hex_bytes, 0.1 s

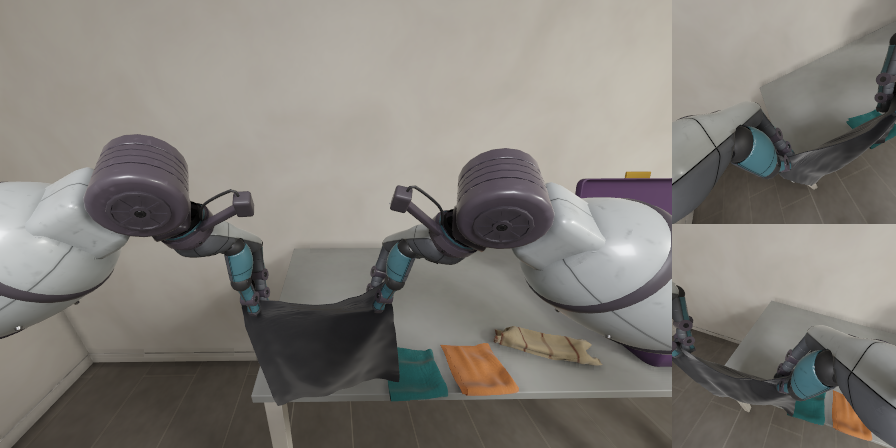R 76 296 335, -35 92 -14, 0 15 99, 0, tips 21 54 153, 32 65 155, 6 62 155. L -142 297 333, 18 97 -15, -1 -15 -99, 0, tips 20 -50 154, 33 -63 155, 6 -62 155. Base. Head 0 24. Camera 1389, 0 41 91, 100 0 0

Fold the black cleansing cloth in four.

800800800800800800FFF800800800800800800800800800800800800800800800FFF800800800800800800800800800800800800800800
